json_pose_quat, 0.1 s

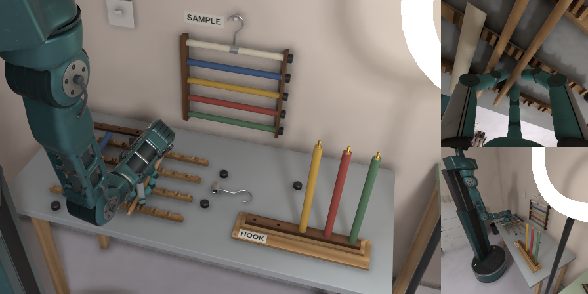R 226 261 745, 0 0 -100, 84 -54 0, 30, tips 0 -24 152, 20 11 152, -20 12 152. Base. Camera 139 -746 1759, 23 73 -64, 96 -29 2
{"arm": {"position": [0.226, 0.261, 0.745], "rotation": [0.000, -0.877, -0.480, -0.001], "gripper": 0.030, "thumb": [0.000, -0.024, 0.152], "index": [0.020, 0.011, 0.152], "middle": [-0.020, 0.012, 0.152]}, "base": [0.000, 0.000, 0.000]}

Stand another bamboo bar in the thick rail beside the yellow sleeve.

{"arm": {"position": [0.225, 0.261, 0.745], "gripper": 0.027, "thumb": [0.000, -0.020, 0.153], "index": [0.017, 0.010, 0.152], "middle": [-0.017, 0.010, 0.152]}}
